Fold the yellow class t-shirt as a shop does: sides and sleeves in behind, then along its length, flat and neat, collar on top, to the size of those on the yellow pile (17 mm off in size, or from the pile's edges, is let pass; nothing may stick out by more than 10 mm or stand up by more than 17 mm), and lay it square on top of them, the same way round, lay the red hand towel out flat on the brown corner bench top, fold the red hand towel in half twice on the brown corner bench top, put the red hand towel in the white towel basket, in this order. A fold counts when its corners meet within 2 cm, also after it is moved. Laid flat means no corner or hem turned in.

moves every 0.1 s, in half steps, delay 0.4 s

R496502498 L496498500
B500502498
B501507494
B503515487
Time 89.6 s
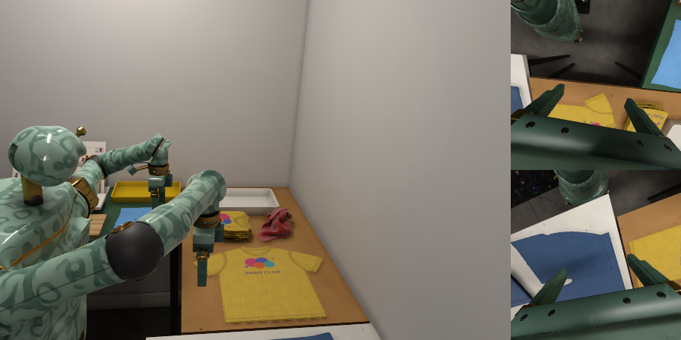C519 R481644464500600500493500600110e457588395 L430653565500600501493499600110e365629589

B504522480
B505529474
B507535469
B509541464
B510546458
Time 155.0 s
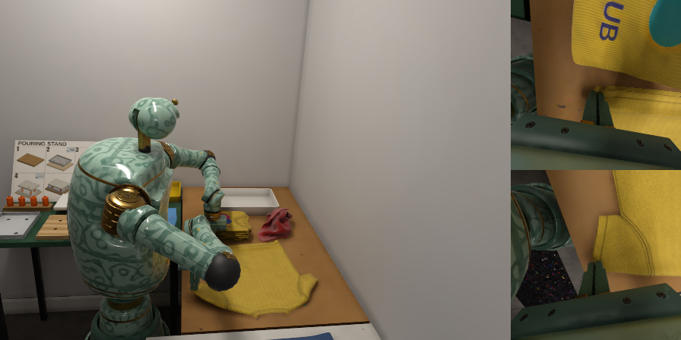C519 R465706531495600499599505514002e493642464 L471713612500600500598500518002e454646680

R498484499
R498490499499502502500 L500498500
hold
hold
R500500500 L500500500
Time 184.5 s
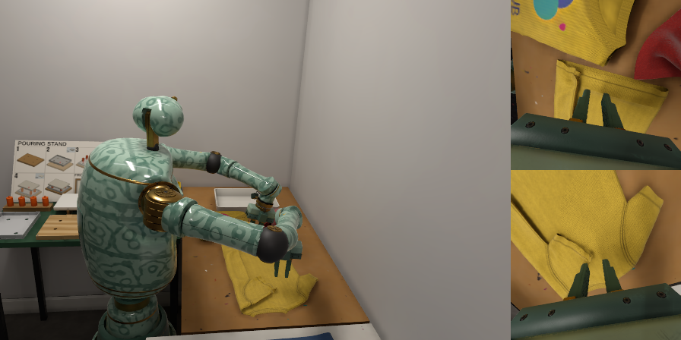C519 R538701549497600499600503501025e522631481 L511702620475597495593526526022e465640659

hold
hold
R505500503 L504500502501500498500
R513498506501498498500 L510500503500500496503
R522498513502496496500 L519500507501500494500
R531500518501494494500 L527500509502500492500
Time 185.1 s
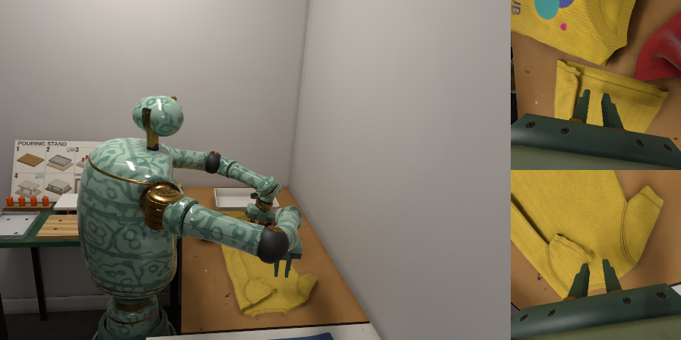C519 R538701549497600499600503501025e522631480 L511702620475597495593526527022e464640659

R541500520501492494500 L532500512502502487500
R548500524501490494500 L538502514503502486500
R551500528502490492500 L541502516504500484500
R553502528502490492503 L542502514504500484500
R552502526502490492500 L540502513503500486500
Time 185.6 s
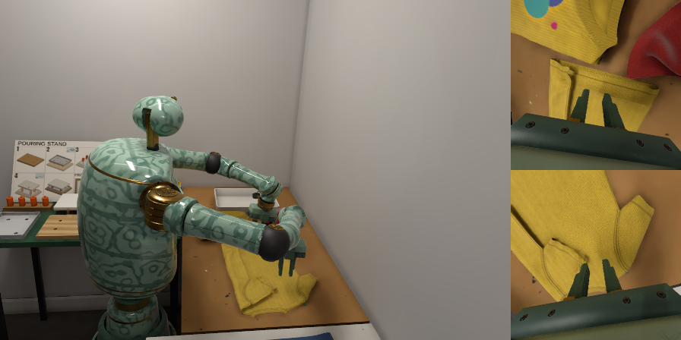C519 R542702551499600500600501504025e523631483 L515702621479598496594522527025e465640658

R548500524500490491500 L539502512503500486500
R543500521500492491500 L535502511503500486500
R537502520502492492500 L530502511502502487500
R531506518502494492500 L527504509501500489500
R529508514502494492500 L524506505502500492500
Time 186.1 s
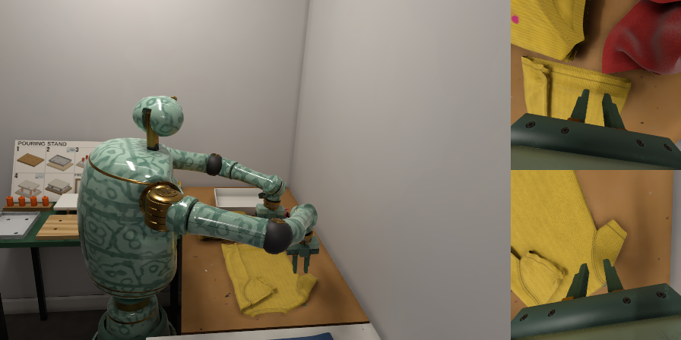C519 R556702558505600501599495513028e525631493 L526703625492600498596508526025e466642656

R525510512501494494500 L520508505502500492500
R525512512501494494503 L518510504502500492500
R523514512501494494500 L517512506502500492500
R518512509501496494500 L516510504501500494500
R513508506500498496500 L513506502
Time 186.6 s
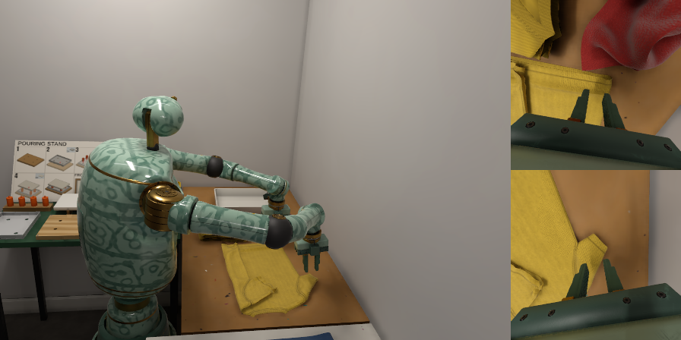C519 R567704564512599502597487521028e526633502 L535704628503600500597497525025e467643653

R509506504499498497500 L506504501502500496500
hold
hold
hold
hold
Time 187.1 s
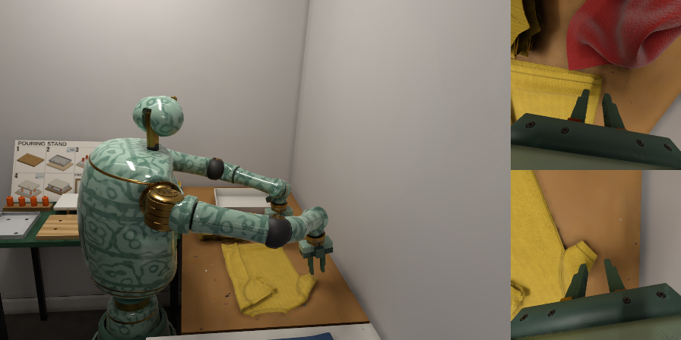C519 R572708567516599503596483524031e526635506 L540707629508600501597492525025e468645651

R500502500499500502500 L499500502498498504500
R499504502500500504500 L500504504496496507500
R497508501500500509500 L501508507497494510500
R497510501498500513497 L499512506497494514500
R497512501497500514500 L500512509499494515500
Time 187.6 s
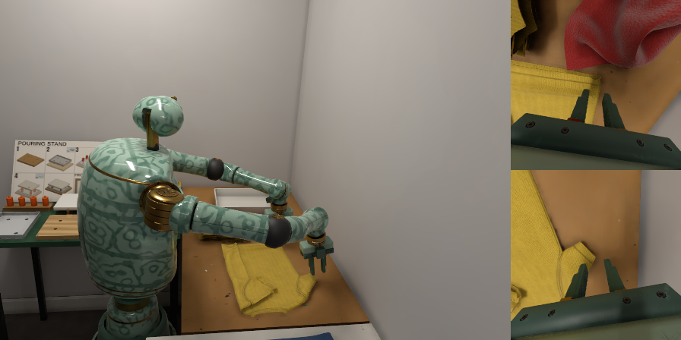C519 R573708567517599503595483525031e525635506 L540707630508600502596491525025e467645651

R497514501496500512500 L500514509499492515500
R497514501497500510500 L497514505498494513500
R497512501498500508500 L496512503498496508500
R499510502500500504500 L499510502
R499510502501500503500 L500510500
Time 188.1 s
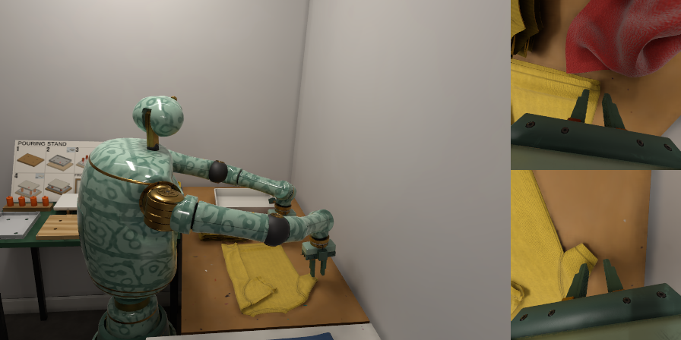C519 R572711567506600501597493525028e525636511 L540710632497600500595503531025e471645644

R498510499499500502500 L498510499
R499510497 L498508499
R500510500 L498508499
R500508500500500500500 L498508499
R500506500
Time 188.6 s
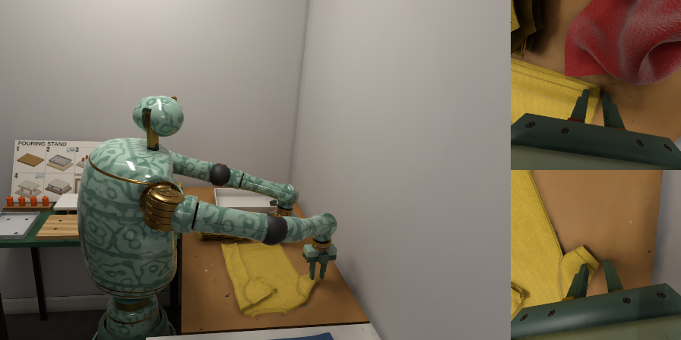C519 R572715567501600500597499525028e524639517 L540714633492600498594508534025e474645636

L500502500
R498502499
hold
hold
hold
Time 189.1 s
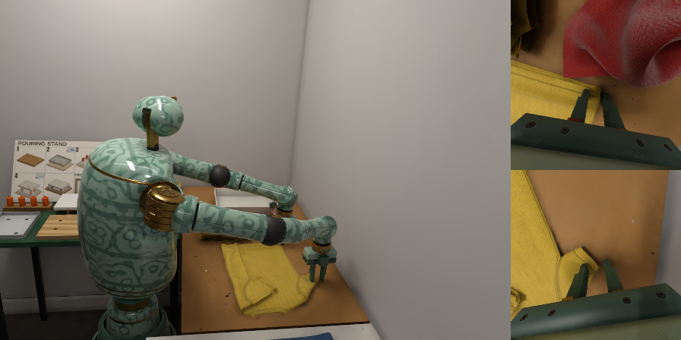C519 R572717567500600500597500525028e523640518 L540715633492600498594508533025e474646635

R500504500 L500502500
R500506500500500500496 L500504500499500502495
R497506501 L498502499
R496504498500500500495 L496502498500500500496
R496504498 L496502500
R496506498500500500494 L496502500500500500495
R495504497 L494502499
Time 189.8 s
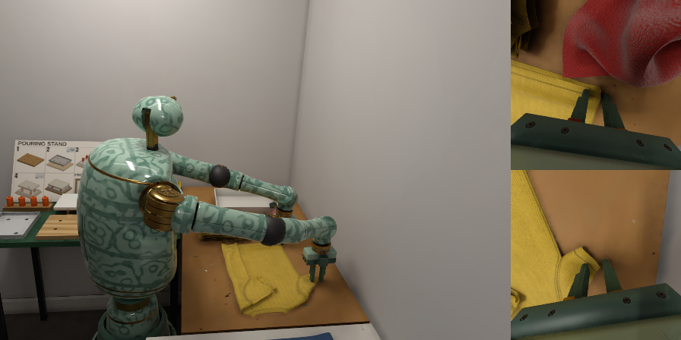C519 R572717567500600500597500525024e523641518 L540715633492600498594508534020e474645633

R495504497500500500497 L495500497500500500497
R494504499
R494504499500500500497 L496502500500500500497
R495504497 L496500500
R495506497500500500504 L496502500500500500504
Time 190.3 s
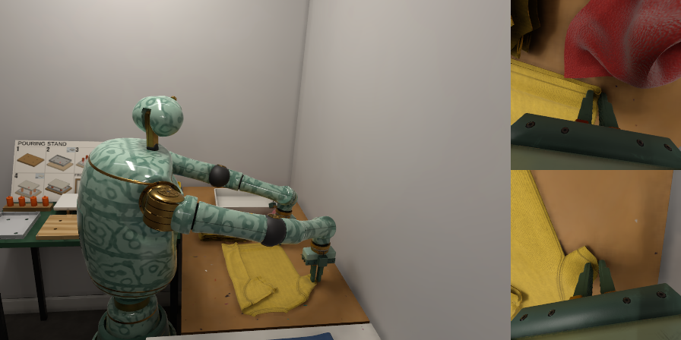C519 R571717567500600500597500525013e523640517 L539715633492600499594508534012e473646636

hold
hold
hold
R498504499498500499495 L498500499500500500495
hold
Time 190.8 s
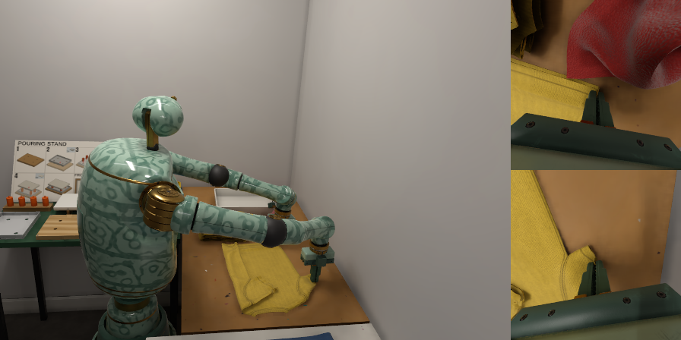C519 R570717567500600500597500525005e524640515 L538715632492600498594508534004e472647639

R496504498500500500500
R498506499
hold
hold
hold
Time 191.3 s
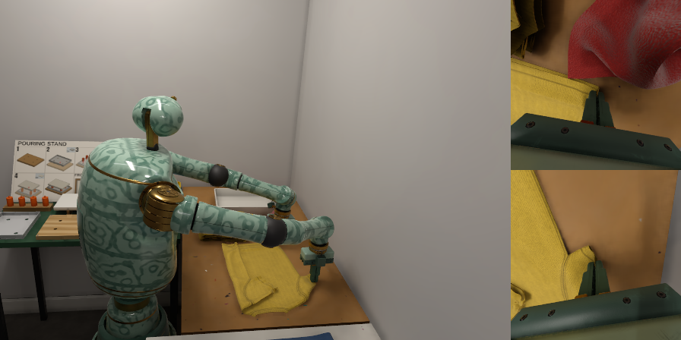C519 R570717567500600500597500525002e524640515 L538715632492600498594508534003e472647639

hold
R498502499
R498498499 L499498502
R496490498 L497492501501502498500
R495482497499500497500 L498488499
R494478499500500496500 L498486499500500496500
R496474500502500496500 L498486499501500494500
R496474498 L496486500501502494500
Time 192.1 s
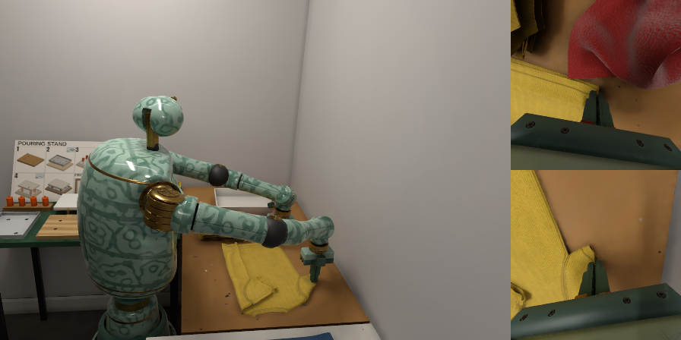C519 R569716567500600500597500525002e524640514 L538715632492600499594508533003e472647641

R495474497501500498500 L496484500
R490476497500500496500 L495484497500502496500
R488476496 L495486497
R487474496501500498500 L494486499501502494500
R487472496502500496500 L493486501501502494500
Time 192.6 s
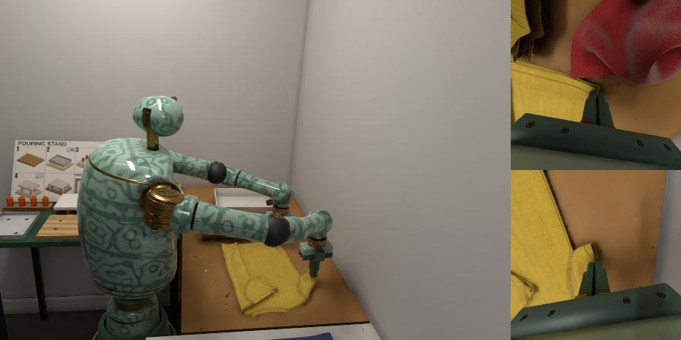C519 R568710566503600501597497525002e525636509 L537711632496600499595504532003e469646647

R482472496501500494500 L492486498501502494500
R479472494 L492486498501502494500e490490524
R479472494500500496500 L490486497501502494500
R479474494500500496500 L489486499501502494500
R476476495502500496500 L489486499502502492500
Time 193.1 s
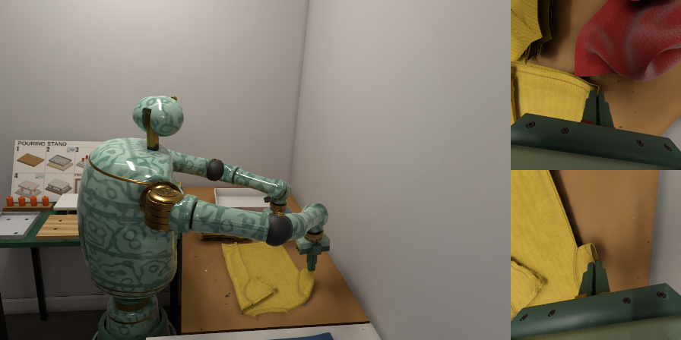C519 R565704565506600501597493525002e526632505 L536708632501600500595499531003e467646652

R476480495502500496500 L490488497502502492500
R474482494501500494500 L490490497502500492500
R475484492501500494500 L488492496502500492500
R472484493500500496500 L486492497502500492500
R470484492500500496500 L486492497502502492500
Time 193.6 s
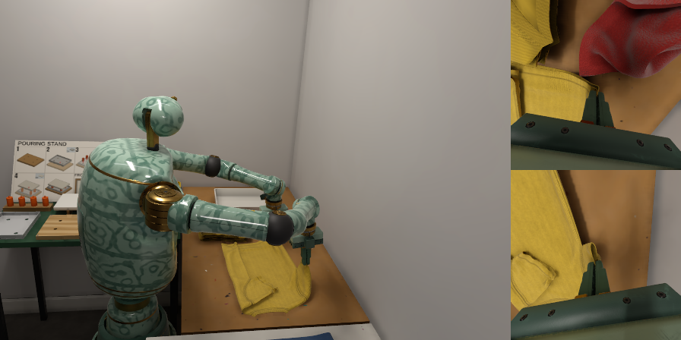C519 R559697564511599502596488525002e526627497 L533705631508600501596492528003e463644659

R470486492501500494500 L487492498503502490500
R469486491501500494500 L486492497503500490500
R469488491501500494500 L485494495503500490500
R466490492 L486496497502500492500
R466494492502500496500 L486496497500500491500
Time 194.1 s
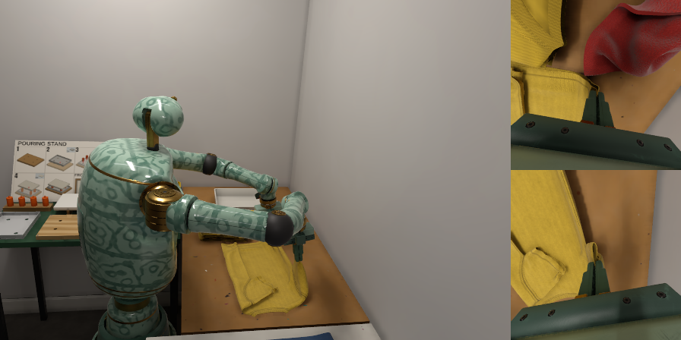C519 R551692562517599503595483525002e525625491 L530703630516599503595484527003e459644664

R469496491500500496500 L486496497501500489500
R467500490500500496500 L484498496503502490500
R464502491500500496500 L486502497503502490500
R464508491500500496500 L487504496503500490500
R464512491500500496500 L486504497503500490500
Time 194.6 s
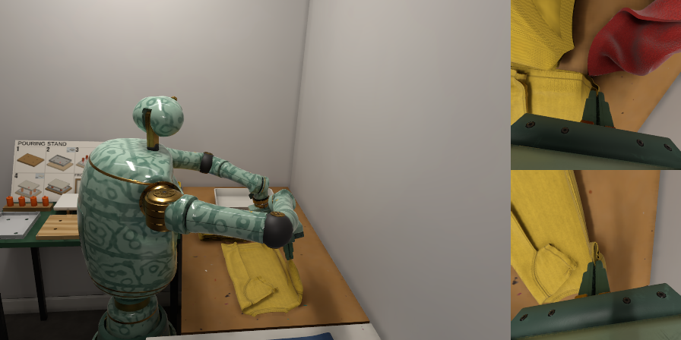C519 R544690560521598504594478525002e524624487 L526702629524597504593476527003e456644668

R462514490502500496500 L486506497503500490500
R462516490502500496500 L486506497503502490500
R465520489500500496500 L487508498503502490500
R467520490 L488508496503500490500
R470520492501500498500 L488508496502500492500
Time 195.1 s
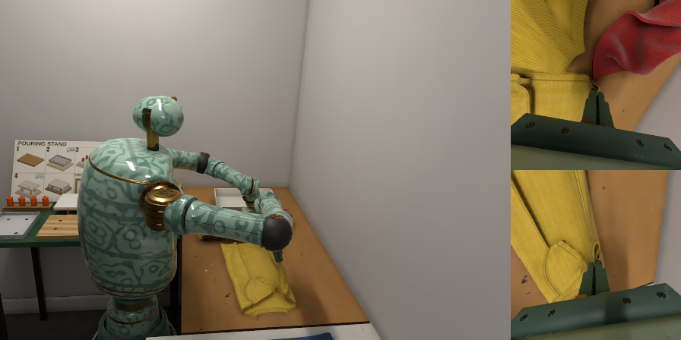C519 R534692557525597504593474525002e524624484 L522703628533594506591467525003e452646671

R472520493501500498500 L488508496501500494500
R476522495 L490508497501500494500
R478526496501500498500 L492510498502500492500
R480530495 L492512498502500492500
R480532495501500498500 L492514498501500494500
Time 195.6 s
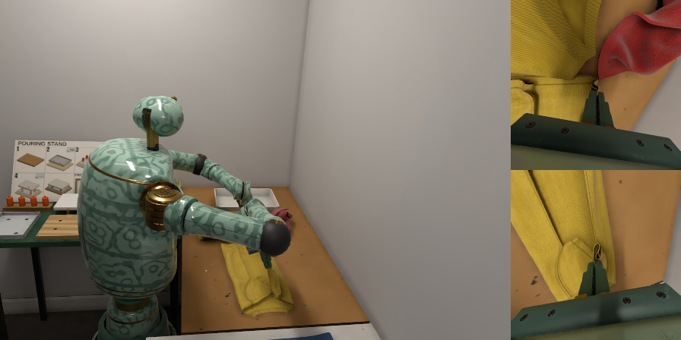C519 R525698555528596505593471524002e523628483 L519705627541591508588459524003e447649674

R480534495 L492514498501500494500
R482534496499500497500 L492514498501500494500
R485530495 L494512499
R488526496501500498500 L494510499502500496500
R490520497 L496508498
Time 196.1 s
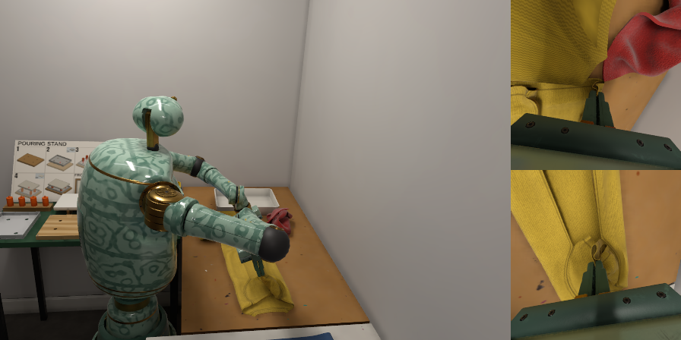C519 R520706553529595506592470524002e523632483 L517709626546589509585454523003e445652674

R495512497 L498506499
R496506498 L498502499499500497500
hold
hold
hold
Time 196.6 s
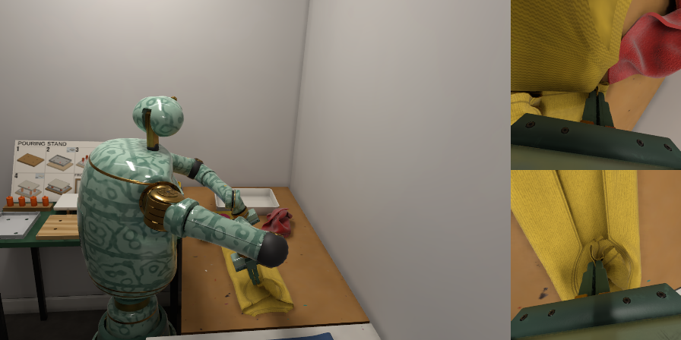C519 R516713552530595506592469524002e523637484 L516712626549587509584451523003e443655674

R500498500
hold
R500498500500500500511 L500498500500500500511
R498498499 L498498499
R496498500500500500509 L496498500500500500508
R494498499499500502500 L492498498
R494496499 L488496496500500500503
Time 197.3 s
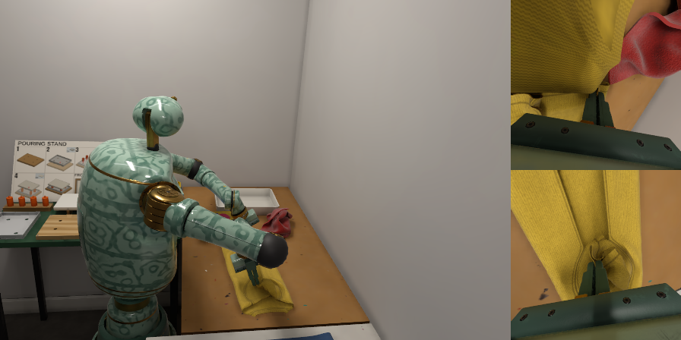C519 R516713552530595506592469524002e522637484 L516712626549586509583450523003e442655675

R496490498500500504500 L487496496
R495486497498500508503 L487496496501500503500
R494480499497500510500 L487496494500500504500
R496474500498500513500 L486494493500500504503
R498474499498500513500 L486494493500500504500
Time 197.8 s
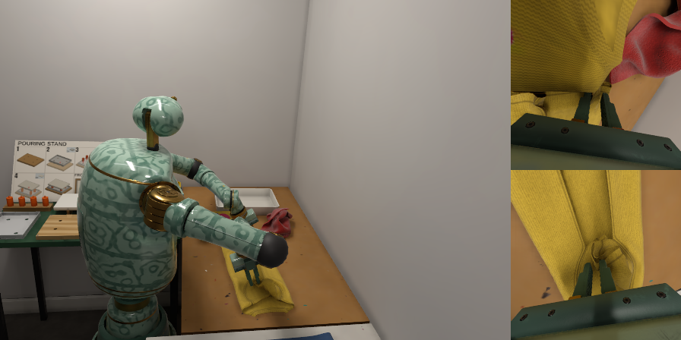C519 R515713552529595505592470524014e523637485 L514711626549586509584450523019e442655675

R498478499498500513503 L486492493499500506500
R502482501497498510500 L486488493497498510500
R505486503497494510500 L486484493496496513503
R510488507496488512500 L486478493494494517500
R515490510496484513504 L486470493493492519500
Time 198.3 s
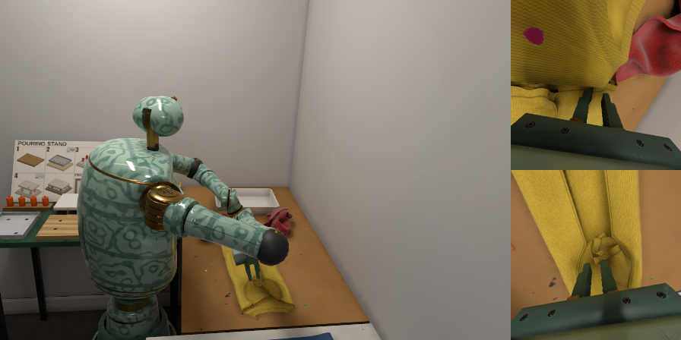C519 R515707552520598504595480525017e523634483 L511710624546588509585453523022e442654675

R519490512496480512500 L486468493491490522500
R519490512497480510500 L487468494491488522500
R519492512497480510500 L489468495494488521500
R517494511498482508500 L489470495495490520500
R514494507499486506500 L491476496495492515500
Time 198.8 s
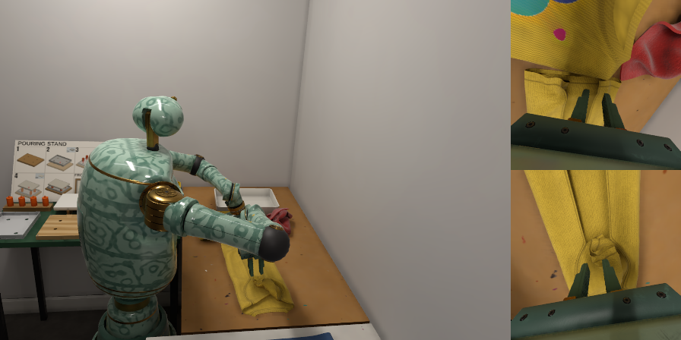C519 R517704553509600502594491533024e523631483 L507705622534594507589465529025e445649675

R509496504498490504500 L495486497496494512500
L496492498
R502498501500498500500
R500498500
hold
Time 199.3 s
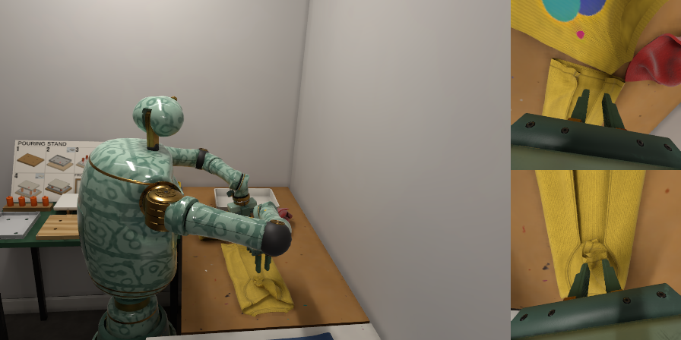C519 R522702556501600500587499549024e524629486 L504698621517599503590484540025e450642674

hold
hold
L499500502
hold
L499500502
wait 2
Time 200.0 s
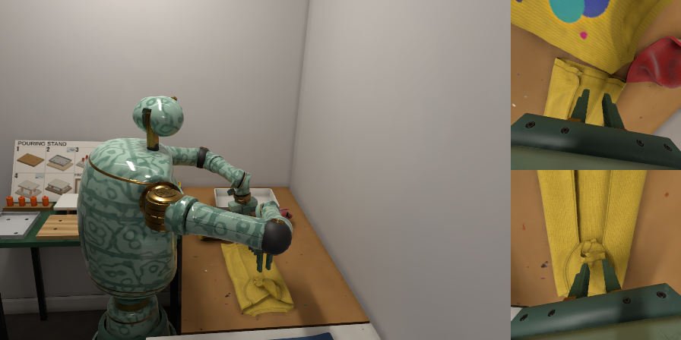C519 R523702557500600500586500551024e524628486 L504697621514599502590486541025e451641674

R500502500500502500500
R503504499499504502500
R506508501498506504500
R508510502500510504500
R511512501500512504500
R512514499499512506500
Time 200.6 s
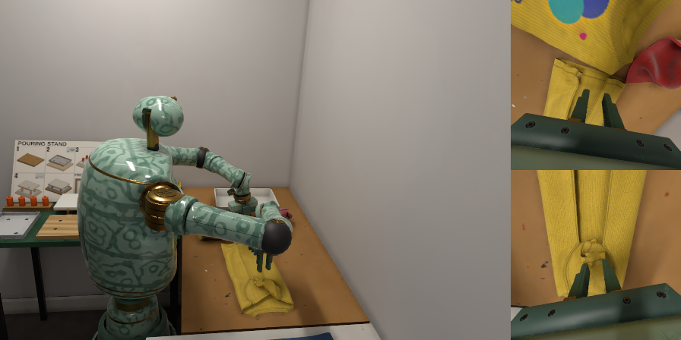C519 R523702557500600500586500550024e524629486 L504697621514599502590486541025e450641674

R511516501499512506500
R508518502497512505500
R506516501498510504500
R504514500498508504500
R502514501499506502500
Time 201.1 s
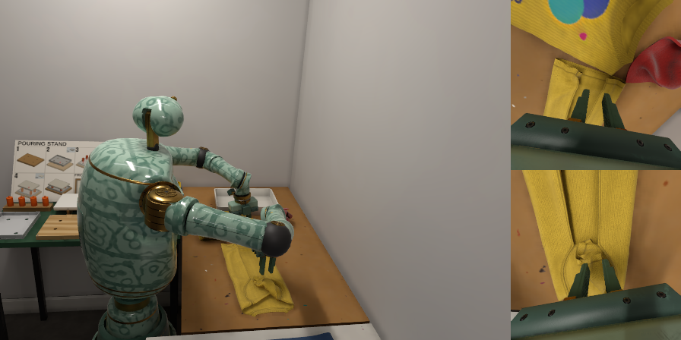C519 R525706557494600499591505542024e524632488 L504697621514599502590486541025e450641674

R499516502
R500516500500502500500
R498516499499504502500
R498516499
R500514500
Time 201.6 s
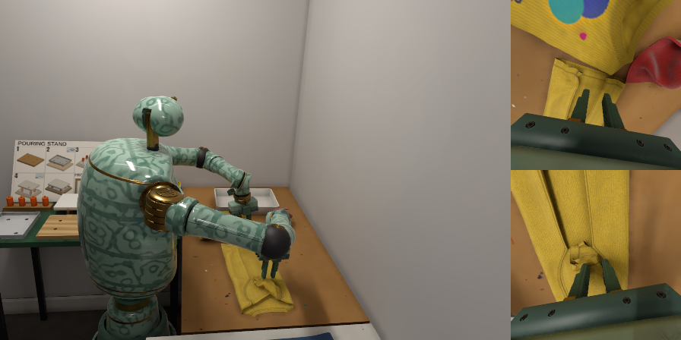C519 R527710557491600498593509534024e524634489 L504697621514599502590486541025e450641674

R500510500500502500500
R500506500
hold
R498502499500500500497
hold
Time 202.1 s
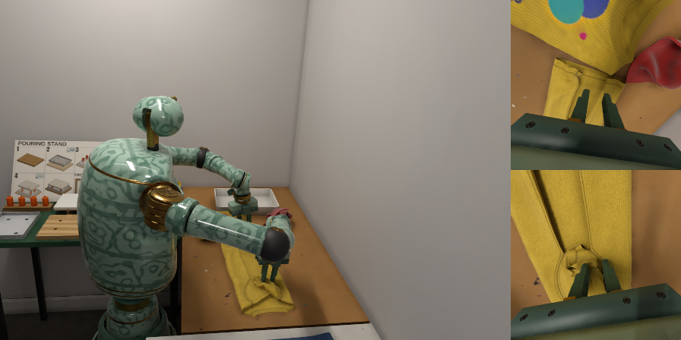C519 R527715557490599498594510532024e524637490 L504697621514599502590486541025e450641674

R496500498500500500495
R495500497
R495500497500500500496
hold
R496500498500500500496
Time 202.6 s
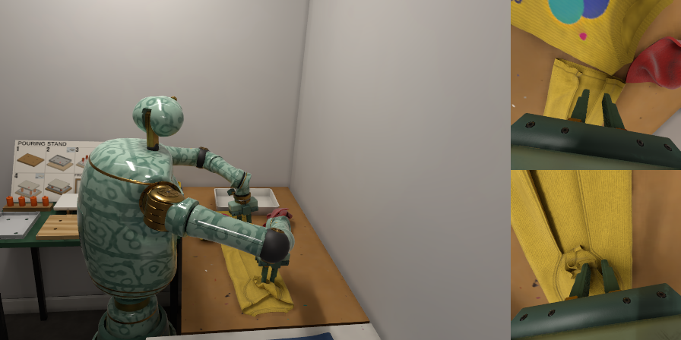C519 R527716557490599498594510532016e524637490 L504697621514599502590486541025e450641674

R494500499
R494500499500500500497
R496500498
R496500498500500500503
R496500498500500500495
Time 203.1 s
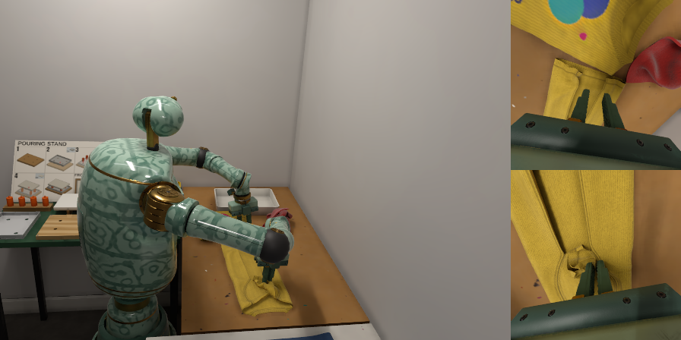C519 R526715557490599498594510532008e524637490 L504697621514599502590486541025e450641674

hold
hold
R498500499
hold
hold
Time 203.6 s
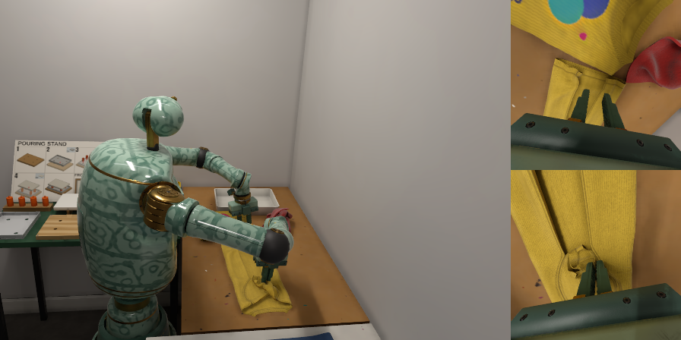C519 R525715557490599498594510532004e524637489 L504697621514599502590486541025e450641674

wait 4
R498498499500498500500
R498494499
R498490499501496498500
R496486498501494498500
R497484496501492498500
R497484496501492498500
R496484498501492498500
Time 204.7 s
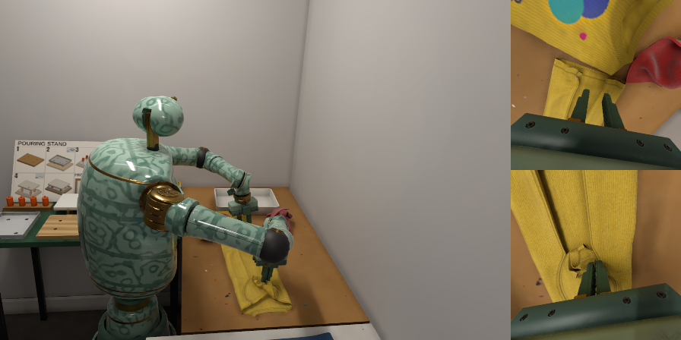C519 R525715556490599498594510533004e524637489 L504697621514599502590486541025e450641674

R496484498501492498500
R498488499501494498500
R499492497
hold
hold
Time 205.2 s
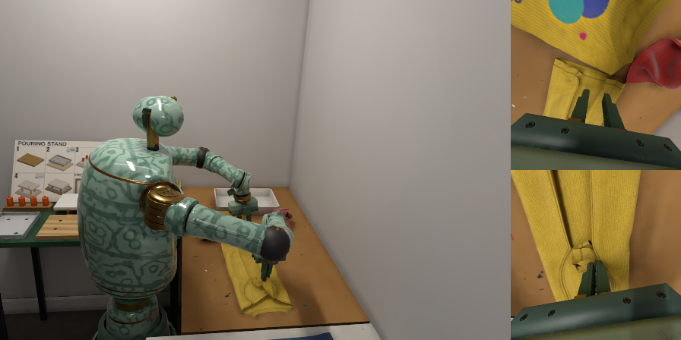C519 R524710556492600498591508540004e524634488 L504697621514599502590486541025e450641674

R499498502
hold
hold
hold
hold
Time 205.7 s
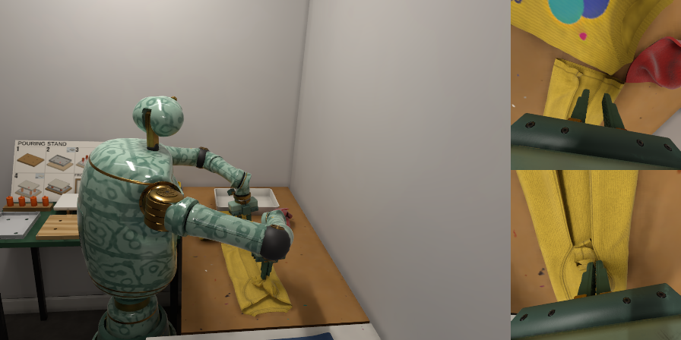C519 R524709556493600498591507541004e524633487 L504697621514599502590486541025e450641674

R501498498
R504496500501500498500
R508496502501502498500
R512494504501504498500
R513494504499506497500
R513494504500506496500
R513494504500506496500
R514496503502506496500
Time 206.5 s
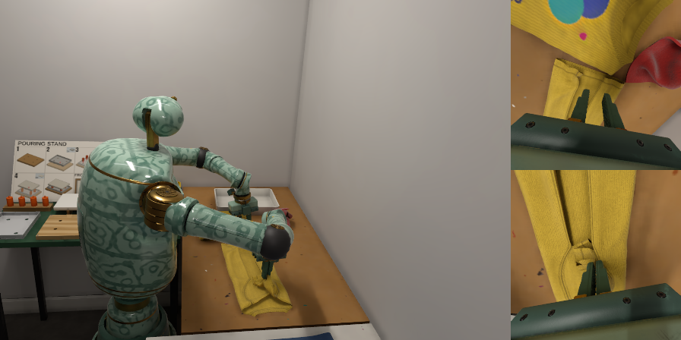C519 R525709556494600499591506541004e524633487 L504697621514599502590486541025e450641674

R513498504501504498500
R513500504499504497500
R513502504500504496500
R513504504501504494500
R510504503
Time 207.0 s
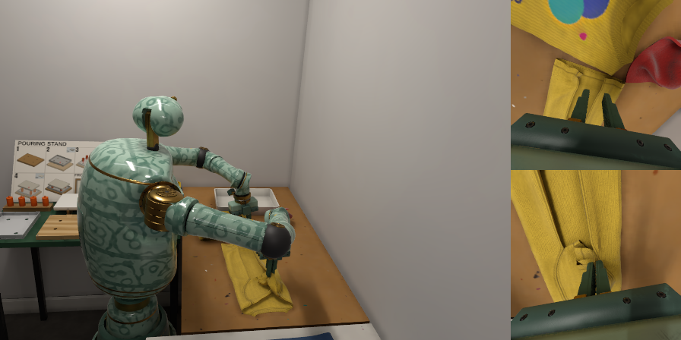C519 R529708557497600500594503535004e524632488 L504697621514599502590486541025e450641674

R506504501501502498500
R502506501
R498506499
R496508498
R494512499
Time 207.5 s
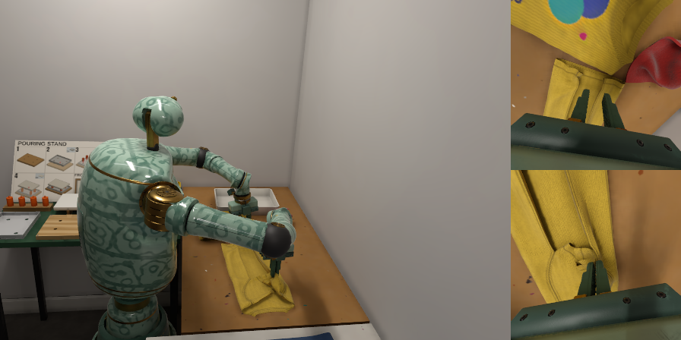C519 R533708558500600500595500532004e524633489 L504697621514599502590486541025e450641674

R492514498
R492512498
R493510496
R493510496
R495508497
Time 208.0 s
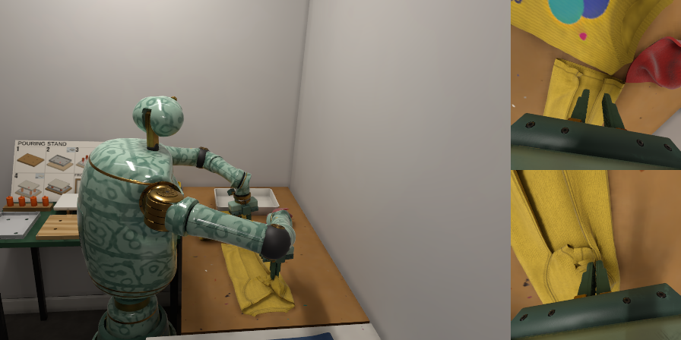C519 R532711558500600500595500532004e524634489 L504697621514599502590486541025e450641674

R496504500500500500510
hold
hold
hold
R500500500500500500504
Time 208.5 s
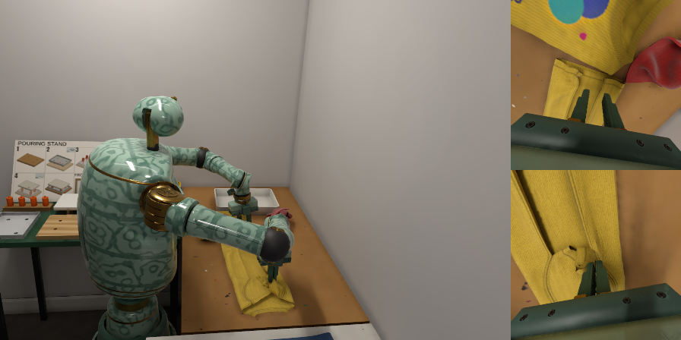C519 R531714558500600500595500532004e524636489 L504697621514599502590486541025e450641674

hold
R498496499
R498492499
R500490500
hold
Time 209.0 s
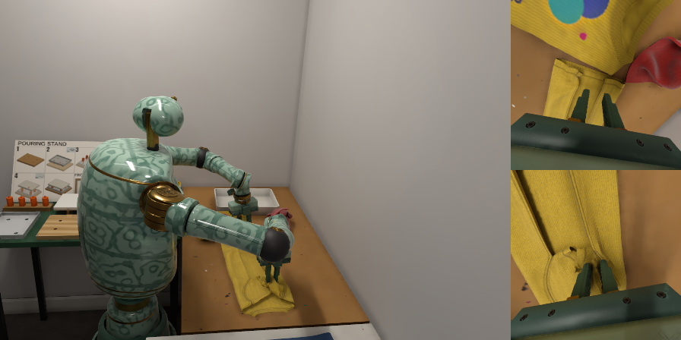C519 R530714558500600500595500532018e524636489 L504697621514599502590486541025e450641674

hold
R498498499
hold
hold
R498496499
